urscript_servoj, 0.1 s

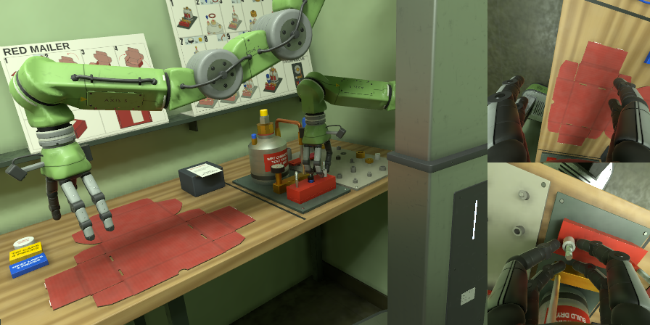R joints -60 -11 23 90 134 129 72, 253 102 59, 0 0 -100, -53 85 0, 23, tips 19 -20 146, 18 19 146, -18 13 144, -18 -13 144. L joints 91 34 25 43 135 127 -112, 73 764 179, 0 0 -100, 92 40 0, 126, tips 18 74 147, 18 -74 147, -18 -74 147, -18 74 147. Torso joints 823. Base. Camera -633 701 458, 88 -35 -31, -41 -91 -12
servoj([-1.0441, -0.1927, 0.4093, 1.5718, 2.3392, 2.2461, 1.2569]) # right
rq_move(209) # right
set_thumb([0.019, -0.020, 0.146]) # right
set_index([0.018, 0.019, 0.146]) # right
set_middle([-0.018, 0.013, 0.144]) # right
set_ring([-0.018, -0.013, 0.144]) # right
servoj([1.5848, 0.6007, 0.4291, 0.7430, 2.3561, 2.2148, -1.9629]) # left
rq_move(0) # left
set_thumb([0.018, 0.074, 0.147]) # left
set_index([0.018, -0.074, 0.147]) # left
set_middle([-0.018, -0.074, 0.147]) # left
set_ring([-0.018, 0.074, 0.147]) # left
set_torso([0.823])
set_base([0.000, 0.000, 0.0000])

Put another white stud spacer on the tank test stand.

servoj([-1.0456, -0.2188, 0.4618, 1.5966, 2.2821, 2.3324, 1.2017]) # right
rq_move(199) # right
set_thumb([0.019, -0.022, 0.146]) # right
set_index([0.018, 0.022, 0.146]) # right
set_middle([-0.018, 0.020, 0.146]) # right
set_ring([-0.018, -0.020, 0.146]) # right
